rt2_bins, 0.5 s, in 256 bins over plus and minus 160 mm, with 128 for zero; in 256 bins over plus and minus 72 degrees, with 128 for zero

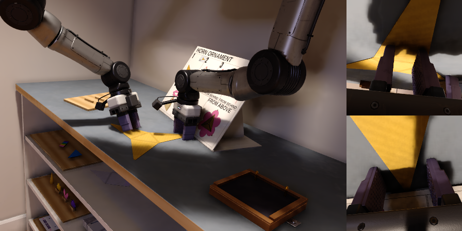R 294 -1 12, 0 0 -100, 87 50 0, 56. L 269 170 21, -25 -40 -88, 85 -53 0, 26. Base. Camera -689 -8 382, 95 5 -31, 8 -99 11

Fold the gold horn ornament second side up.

0 135 115 131 128 128 128 102 128 128 128 128 128 128 184 128 128 128
